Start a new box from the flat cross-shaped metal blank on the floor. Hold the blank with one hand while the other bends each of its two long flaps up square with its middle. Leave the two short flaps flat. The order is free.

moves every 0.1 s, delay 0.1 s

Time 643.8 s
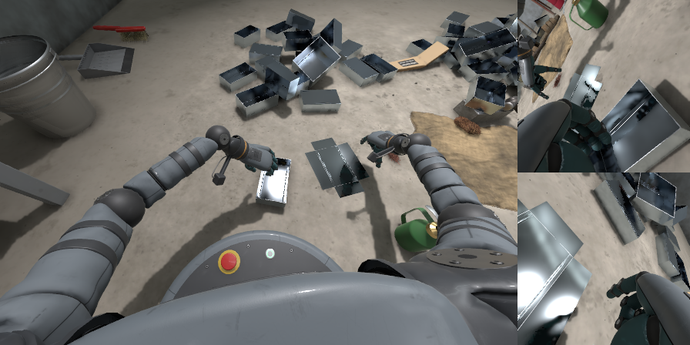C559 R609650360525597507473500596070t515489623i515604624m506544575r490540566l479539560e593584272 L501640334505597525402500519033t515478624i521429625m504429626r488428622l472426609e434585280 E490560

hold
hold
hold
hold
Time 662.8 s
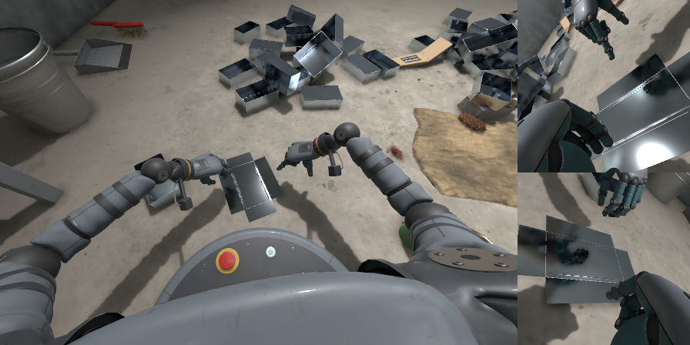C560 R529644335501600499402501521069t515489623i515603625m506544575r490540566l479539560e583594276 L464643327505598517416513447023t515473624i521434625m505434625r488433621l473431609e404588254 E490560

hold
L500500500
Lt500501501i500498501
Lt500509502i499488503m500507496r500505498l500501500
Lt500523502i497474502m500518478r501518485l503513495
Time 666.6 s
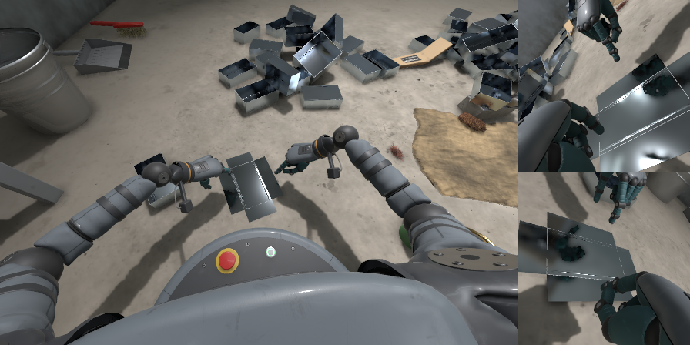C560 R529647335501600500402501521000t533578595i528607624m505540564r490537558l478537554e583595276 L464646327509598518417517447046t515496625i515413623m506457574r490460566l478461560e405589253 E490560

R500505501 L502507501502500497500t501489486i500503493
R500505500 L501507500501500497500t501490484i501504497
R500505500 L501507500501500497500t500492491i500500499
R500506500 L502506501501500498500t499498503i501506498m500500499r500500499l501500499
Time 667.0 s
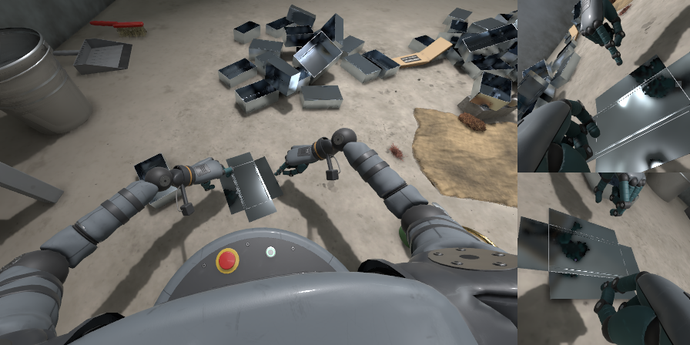C560 R529649336501600500402501521000t533578595i528607624m505540564r490537558l478537554e582596276 L465650327513597520418522448031t516486612i516422609m506457574r490460566l478461560e406591252 E490560

R500506500 L502506501501500498500t500501499i500501500m500499500r501500500l501500500
R501505500501500501500 L502507500501500497500t500500499i500501500
R501505500 L501507500502500497500t501492495i501506498m500500498r500500498l500499498
R500505500 L501506501502500497500t500500498i500499500m500500501r499500500l500499500
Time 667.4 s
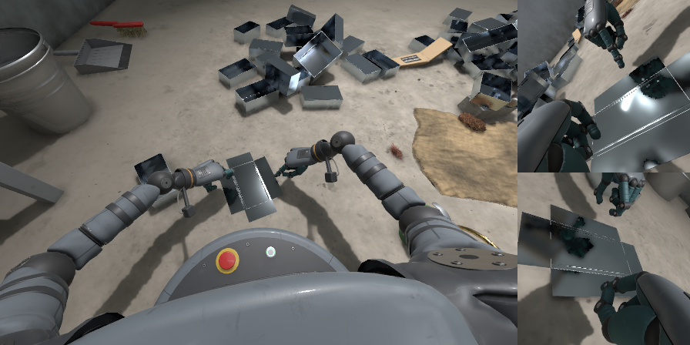C560 R530652336500600500402500521000t533578595i528607624m505540564r490537558l478537554e581596275 L466653328517596522419526448028t516484609i516425608m506456574r491460566l479461560e408593252 E490560

R500504500 L501505500t500501499i499500500m500500501
R500503500 L501503500500500499500t500502499i499496501l500500501
L500501500500500499500r500500501
L500500500
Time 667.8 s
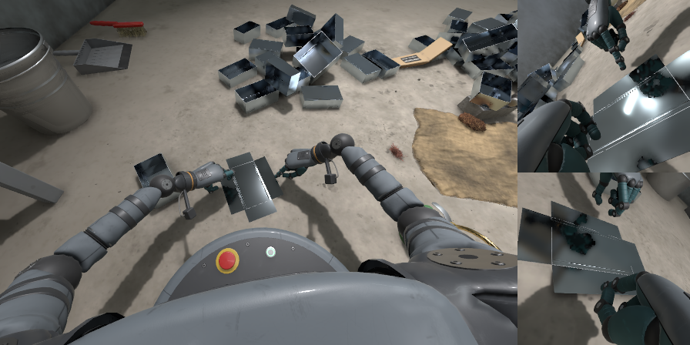C560 R530654336500600500402500522000t533578595i528607624m505540564r490537558l478537554e580597275 L467655328520595523420529448026t516482607i516426607m506456574r490460566l479460559e409595251 E490560

hold
hold
R499501500 L501501500
R497504500 L502503500
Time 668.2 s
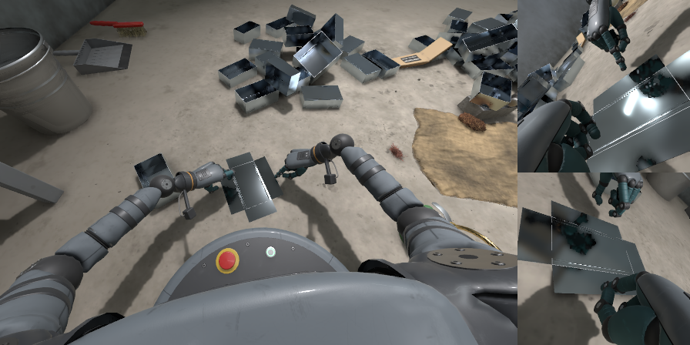C560 R530654336500600500402500521000t533578595i528607624m505540564r490537558l478537554e580597275 L467655328521595523420530448026t516482607i516425607m506456574r490460566l478461560e409595251 E490560

R496507500500501500500 L502505500
R496508500 L502506500
R498508499 L502506501
R499508499 L502506501
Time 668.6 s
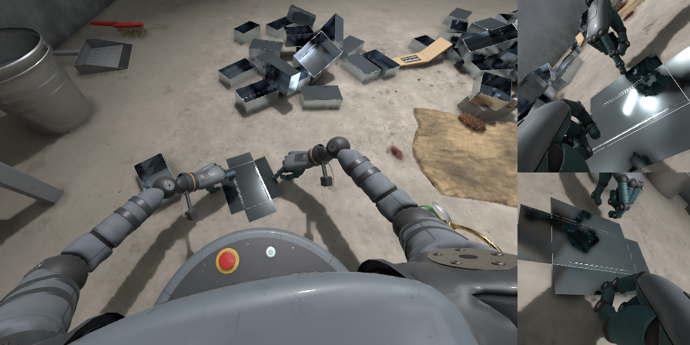C560 R528658336500600500403500522000t533578595i528607624m505540564r490537558l478537554e579598275 L468658328521595523420530448026t516482607i516425607m506456574r490460566l478461560e411596251 E490560

R499507500i501503498 L502506500501500501500
R500507500i501503498 L502505500
R500505500500500499500i501504497 L503503501
Ri501504497 L504501502
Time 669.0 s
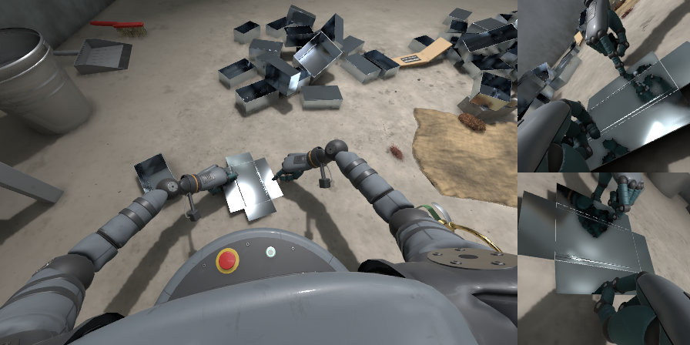C560 R528660336499600500403499522000t533578595i529607624m505540564r490537558l478537554e577599275 L468660328520595524419530449026t516482607i516425607m506456574r490460566l478461560e413598252 E490560

Ri500504496 L506500503e502499506
Ri500505496 L507499503
Ri500504496 L507499503
Ri500503496 L508499503
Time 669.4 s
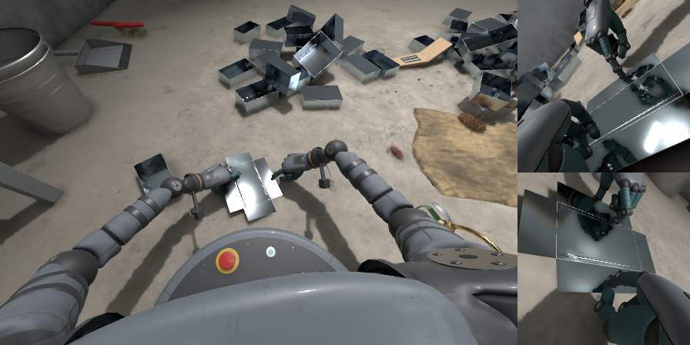C560 R528661336500600500403500522000t533578595i529611620m505540564r490537558l478537554e577599275 L471660330520595524419529449026t516482607i516425607m506456574r490460566l478461560e414597253 E490560

Ri500503497 L507499503
Ri501503497 L506499502
Ri500500499 L504500501
Ri500497502 L502500501
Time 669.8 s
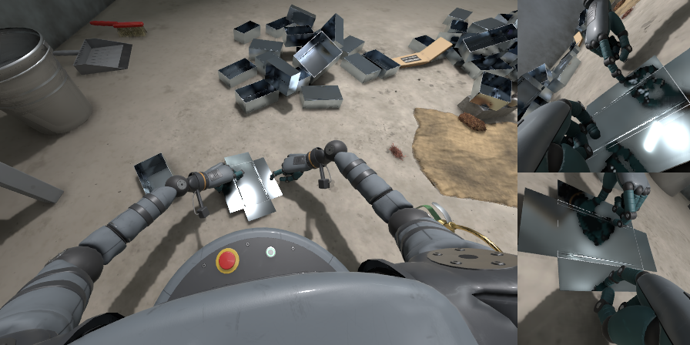C560 R528661336500600500403500522000t533578595i529614617m505540564r490537558l478537554e577599275 L474660331520595524419530449026t516482607i516425607m506456574r490460566l478461560e415598255 E490560

Ri500496504
L500499500
hold
R500498500i499498502
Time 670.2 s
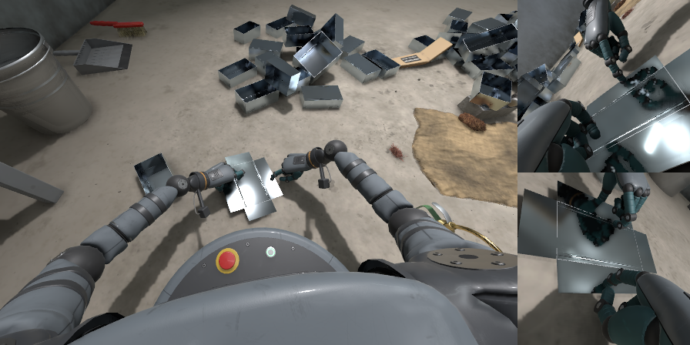C560 R528661336500600500403500522000t533578595i529612620m505540564r490537558l478537554e577599275 L474660331520595524419530449026t516482607i516425607m506456574r490460566l478461560e416598255 E490560

R500495500i499498502
R500491500i499497502
R499488499i500498501
R493489495i501500500
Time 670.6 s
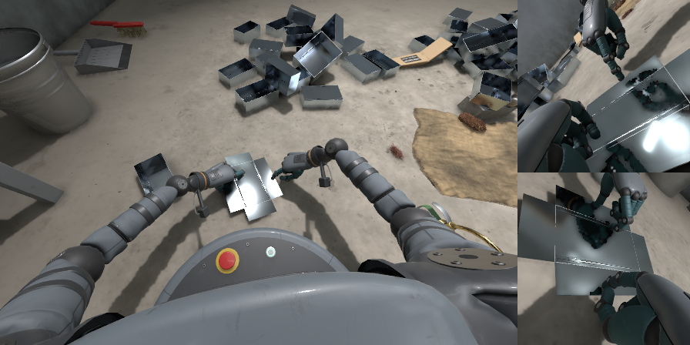C560 R528658336500600500403500522000t533578595i528609622m505540564r490537558l478537554e578599275 L474660331520595524419530449026t516482607i516425607m506456574r490460566l478461560e416598255 E490560

R485492490i500501499
R478496484
R473498481
R471498479
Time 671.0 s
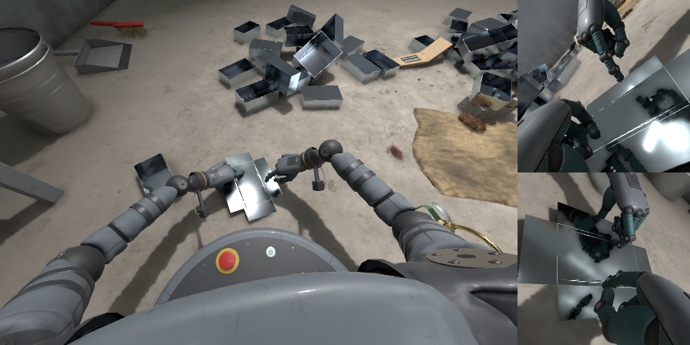C560 R520655330501600500403501522000t533578595i529610621m505540564r490537558l478537554e579599273 L474660331520595524419530449026t516482607i516425607m506456574r490460566l478461560e416598255 E490560

R471499479500499500500
R473499481
R477499483
R485499489
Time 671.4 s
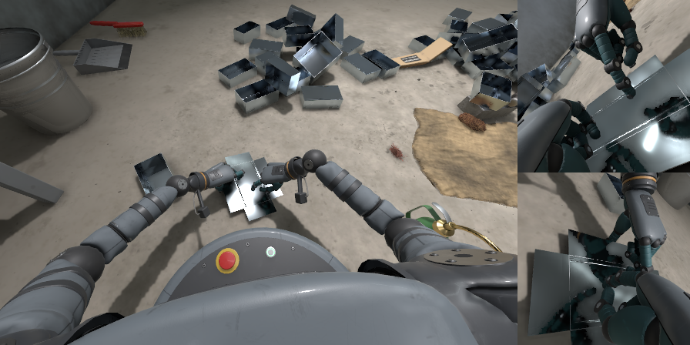C560 R508655322501600500402501522000t533578595i528610621m505540564r490537558l478537554e576602271 L474660331520595524419530449026t516482607i516425607m506456574r490460566l478461560e416598255 E490560

R493499495
hold
hold
hold
R501505500
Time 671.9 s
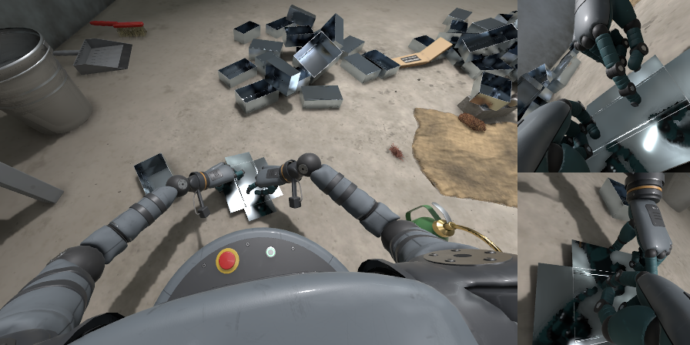C560 R505655319501600500402501522000t533578595i528610621m505540564r490537558l478537554e574604270 L474660331520595524419530449026t516482607i516425607m506456574r490460566l478461560e416598255 E490560

R501511501500500501500
R500514500
R500513500
R502513499i500499501
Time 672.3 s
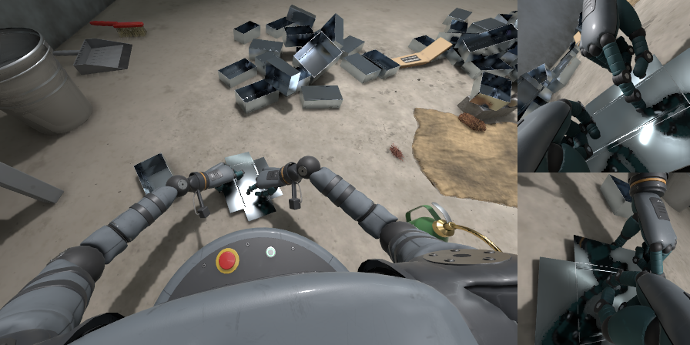C560 R505659320499600500402499522000t533578595i529611621m505540564r490537558l478537554e573604269 L474661331520595524419529449027t516483607i516425607m506456574r490460566l478461560e416598255 E490560

R504511498
R505510497 Lt501498498
R505510497i498495502
R505511497
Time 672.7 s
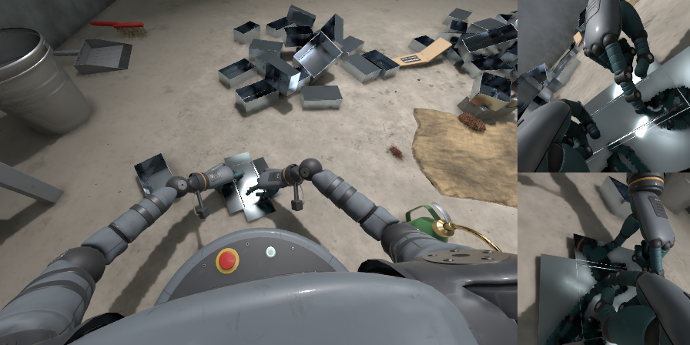C560 R506660320496600500402496522000t533578595i530615619m505540564r490537558l478537554e574604269 L474661331520595524419530449028t516483608i516425607m506456574r490460566l478461560e416598255 E490560

R506511497 Lt501497497
R506511497
hold
R504510497i497489505 Lt502498497
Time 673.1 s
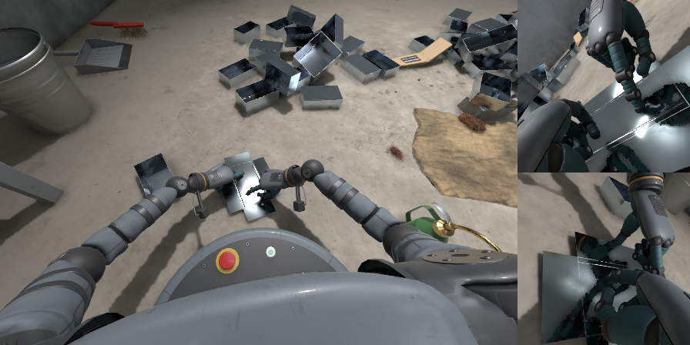C560 R507661320495600501403495522000t533578595i530619617m505540564r490537558l478537554e575604268 L474661331520595524419530449027t516482607i516425607m506456574r490460566l478461560e416599255 E490560

R504510497i497488505 Lt502498497
Ri497487506
Ri497485506
Ri497484507
Ri497482507 L503499501498499503500
Ri497481507 L504505501496499509500
R504511497i497479507 L504508500495500513500
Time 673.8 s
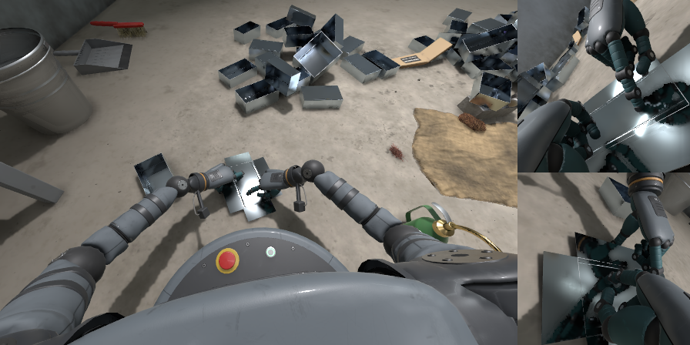C560 R507661320494600501403494522000t533578595i530618618m505540564r490537558l478537554e575604268 L474662331518596523419528448026t517481606i516425607m506456574r490460566l478461560e416598256 E490560

Ri497479507 L503510500495500512500t502499498
Ri497479507 L502512499495500511500
Ri497478507 L502512498494500512500t499499499i500500503
R505512497i497477507 L501511497494500512500t498496500i500503504m500500499r500500498l500500499
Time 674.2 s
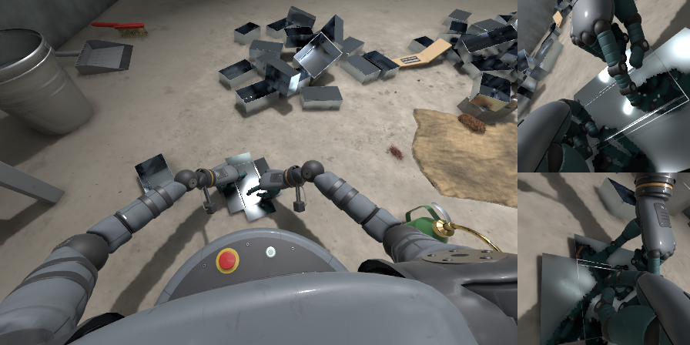C560 R506661320494600501403494522000t533578595i529615619m505540564r490537558l478537554e575604268 L473663332502598517416511447026t519481606i517424603m506456574r490460566l478461560e417596261 E490560

Ri497476507 L501509496494500512500t498493499i500506504m500500497r500500497l501500497
Ri497476507 L500509496493500513500t498489498i500508504
Ri497476506 L500508496493500514500m500500497r500500497l501499497
R506511497 L499508496493500514500t498490498m500500497r500500497
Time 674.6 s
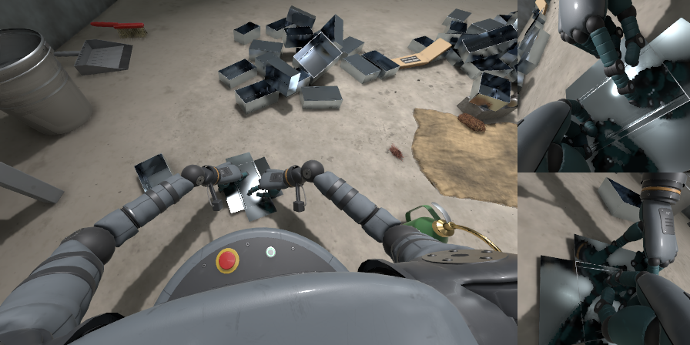C560 R506661320494600501403494522000t533578595i529612621m505540564r490537558l478537554e574605268 L474664332491599513416499446027t519482607i517425601m506456572r490460564l479460557e420596264 E490560

Ri497477505 L499509497493500514500t498490497m500500497l500500498
R506511497 L498509497493500515500i500506505m500500497r500500497l500500498
L498508497492500516500m500500497l500500498
L498508497492500516500t498486495i500508504m500500497r500499497l500499498
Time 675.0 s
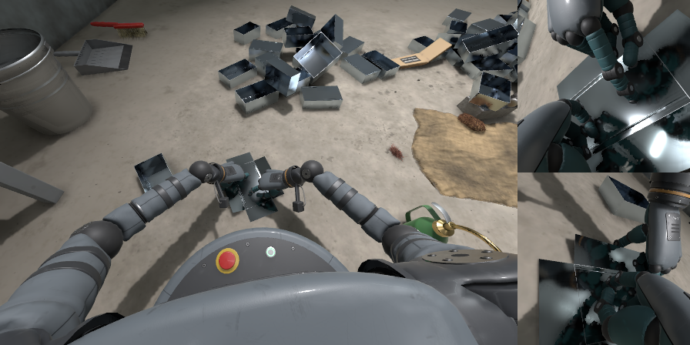C560 R506662320494600501403494522000t533578595i528609622m505540564r490537558l478537554e574605268 L474664332481598509417489446025t519482608i517427601m506456568r490460560l479460555e423595267 E490560

R506511497 L499509497492501516500m500500497l500499498
L498510497491501517500m500500497r500499498l500499498
L498511496490500518500t498485494i500507504m500499498r500499499
Ri499481504 L498511495490499518500m500499498r500499499
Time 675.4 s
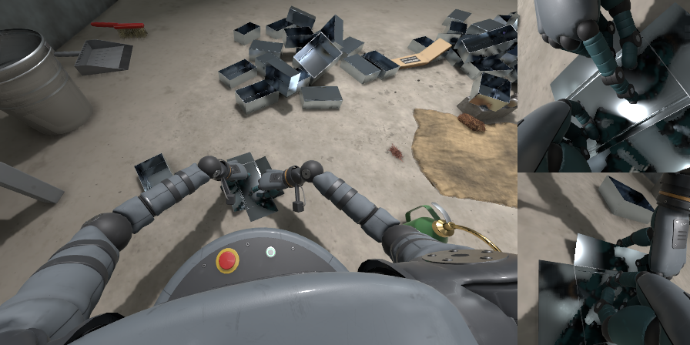C560 R506662321494600501403494522000t533578595i528608622m505540564r490537558l478537554e574605268 L474663332470595505418478447024t520482609i518429601m506456564r490459557l478459552e426594271 E490560

L498511495490499518500r500499499
L498512495489500519500r500499499
Ri499482504 L498511495489500519500r500499499
L497511494489499519500t497486494i500503504
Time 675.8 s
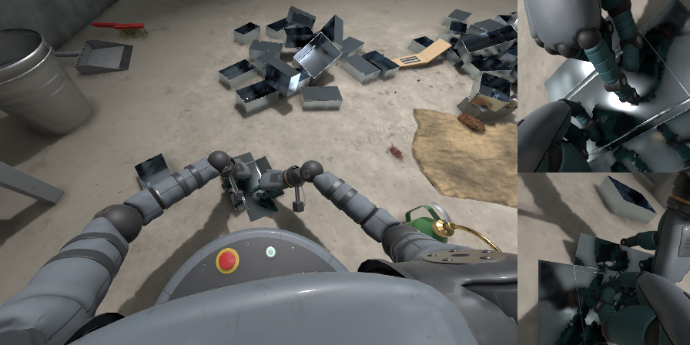C560 R506662321494600501403494522000t533578595i528608622m505540564r490537558l478537554e574605268 L475662333460591502421466448024t520482610i518431602m506455562r490458556l478458551e431593275 E490560

L497511494489499520500t497487494i500502504
Ri500483504 L497511494489499518500t496489494i499500505r499499500
Lt497484491i500503503m500500501
Lt497478488i500506502
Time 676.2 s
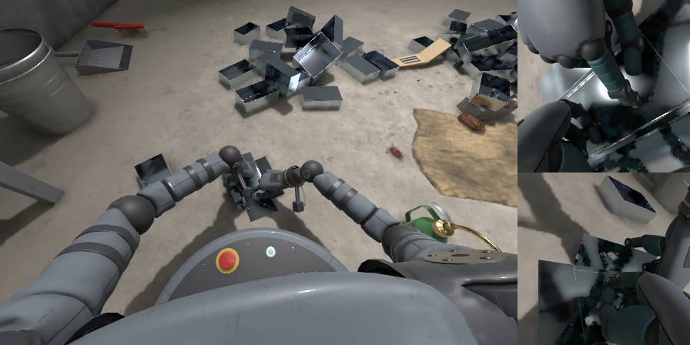C560 R506662321494600501403494522000t533578595i528608622m505540564r490537558l478537554e574605268 L475661333449586497426455450022t521482611i518435601m506455562r490457556l478458551e437592279 E490560

Ri499484504 Lt497481490i500503503
Ri499484504 Lt497488494i499496504
L498511495497500503500t497491496i498492505m500500501r500500501l500500501
Ri500485504 L497512495500500496500t497495496i498489508m500500502r501502503
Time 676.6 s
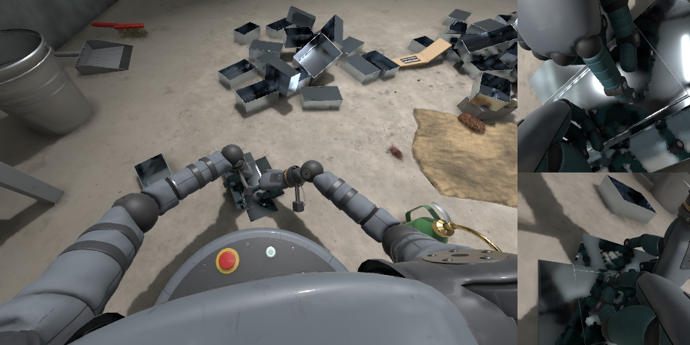C560 R506662321494600501403494522000t533578595i528608622m505540564r490537558l478537554e574605268 L474662332446584494428450451012t520477609i520445599m506455563r489457556l478458551e439591280 E490560

R504509496 L495514494502500491500t497501497i497485508m500500506r501503508l501502504
R503507497 L493514493503500489500t497510500i496479508m500501509r500501505l501502507
R501503499 L492513493502500492500t496512502i496476508r500500503
R499499500i500486504 L492512494500500496500t498509501i495473507m500501505r500500502l500501504
